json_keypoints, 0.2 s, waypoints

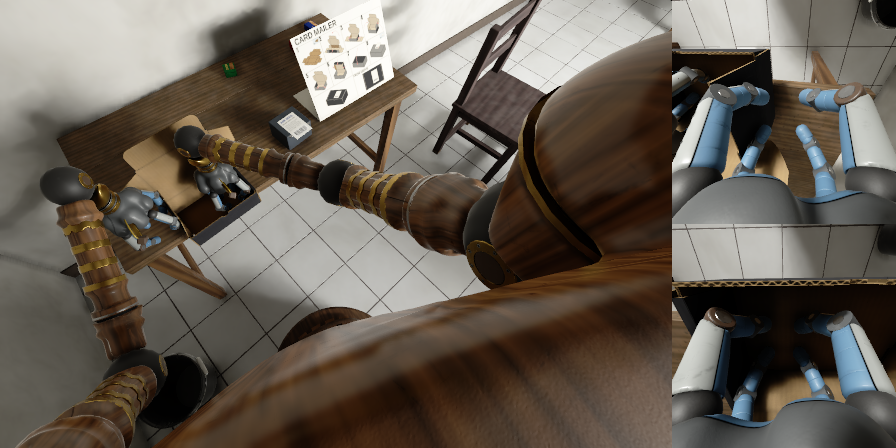R 708 62 819, 0 -2 -100, 52 85 -2, 51, tips 0 -37 177, 33 0 176, 0 33 176, -34 0 177. L 647 275 911, 10 -12 -99, -85 51 -14, 66, tips 0 43 179, 42 0 179, 0 -43 179, -42 0 179. Base. Camera 86 -27 1683, 37 -20 -91, -47 -88 0
{"right": {"points": [708.7, 64.2, 938.5, 689.7, 32.1, 819.1, 726.7, 92.7, 818.0], "thumb": [0.0, -37.4, 177.0], "index": [33.2, -0.5, 176.3], "middle": [0.4, 33.3, 176.0], "ring": [-33.8, -0.4, 176.6]}, "left": {"points": [635.2, 288.8, 1029.3, 610.5, 296.8, 904.5, 683.2, 252.6, 916.9], "thumb": [0.0, 42.5, 178.7], "index": [41.9, 0.2, 178.6], "middle": [0.4, -43.0, 179.3], "ring": [-41.8, -0.1, 178.7]}, "base": [0.0, 0.0, 0.000]}

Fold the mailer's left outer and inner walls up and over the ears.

{"right": {"points": [707.5, 62.1, 926.5, 687.8, 29.4, 806.5, 727.1, 94.7, 806.5], "thumb": [0.0, -37.5, 177.9], "index": [37.6, -0.3, 178.3], "middle": [0.4, 37.7, 178.1], "ring": [-36.9, -0.1, 178.2]}, "left": {"points": [655.7, 263.9, 1042.1, 621.9, 282.3, 920.4, 696.7, 237.4, 924.1], "thumb": [0.0, 41.7, 179.1], "index": [42.1, 0.1, 178.7], "middle": [1.1, -44.2, 179.4], "ring": [-42.1, -0.1, 178.8]}, "base": [0.2, 0.0, 0.000]}
